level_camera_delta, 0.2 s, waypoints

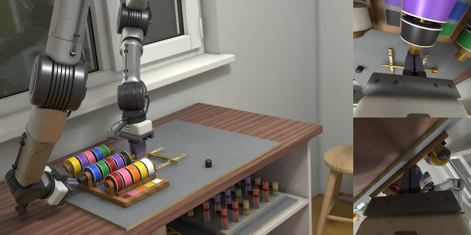R -338 583 1274, 40 46 79, -62 -50 60, 1. L -166 573 1440, 0 100 0, -71 0 70, 2. Camera 628, -3 31 95, 100 10 0

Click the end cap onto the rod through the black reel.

R493493493500500500504 L504494505500500500504
